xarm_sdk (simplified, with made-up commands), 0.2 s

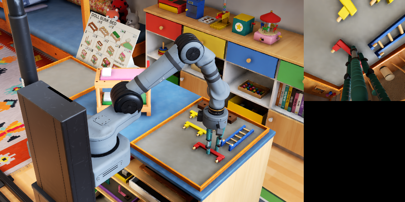R 525 -177 20, 0 0 -100, 100 -1 0, 27. Base. Camera -576 -858 1106, 61 57 -55, 69 -73 1
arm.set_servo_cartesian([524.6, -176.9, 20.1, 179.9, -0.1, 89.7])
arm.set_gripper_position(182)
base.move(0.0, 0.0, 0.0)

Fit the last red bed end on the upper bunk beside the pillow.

arm.set_servo_cartesian([522.7, -169.1, 44.1, 179.5, 0.2, 89.2])
arm.set_gripper_position(120)
